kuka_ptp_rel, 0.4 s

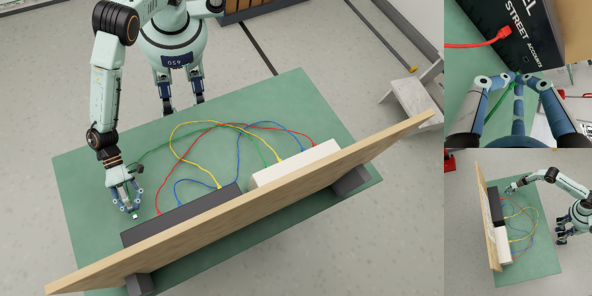R joints 29 58 77 -66 -41 104, 716 -251 87, 87 18 -46, 39 -82 42, 4, tips 0 -14 146, 2 1 144, -11 8 146. Torso joints 277. Base. Camera 972 -43 1018, -40 13 -91, 22 97 4

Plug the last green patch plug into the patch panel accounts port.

PTP_REL {A1 -0.79, A2 1.36, A3 -2.82, A4 -0.74, A5 1.09, A6 1.71}
GRIP(0.0)
